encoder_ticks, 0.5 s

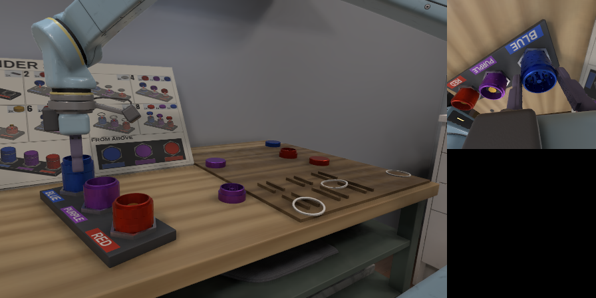R joints -36 59 -1 59 -18 73 -72, 607 390 71, -1 1 -100, 100 -7 -1, 51. Torso joints 505. Base. Camera 73 430 206, 83 -51 -21, -52 -85 2
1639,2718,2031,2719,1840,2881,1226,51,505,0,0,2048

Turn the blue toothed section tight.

1606,2740,1968,2674,1886,2916,1466,41,505,0,0,2048
